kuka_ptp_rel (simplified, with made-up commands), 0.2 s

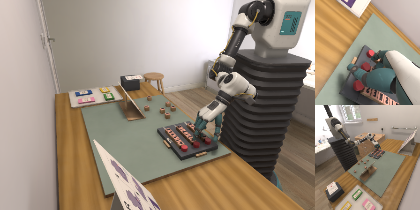R joints 9 26 89 -9 -86 69, 434 -487 75, 0 0 -100, 33 -95 0, 25, tips 62 54 112, 18 117 118, 4 72 121, -12 48 100, -21 40 78. Torso joints 436. Base. Camera 1091 -759 534, -89 9 -44, 9 100 2

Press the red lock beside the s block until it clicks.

GRIP(27.4)
SET_thumb({thumb_x -12.2, thumb_y 24.7, thumb_z -20.4})
SET_index({index_x 2.8, index_y 2.8, index_z -2.8})
SET_middle({middle_x 1.5, middle_y 24.0, middle_z -14.6})
SET_ring({ring_x -4.1, ring_y 53.0, ring_z -17.8})
SET_little({little_x -11.6, little_y 59.6, little_z -11.9})
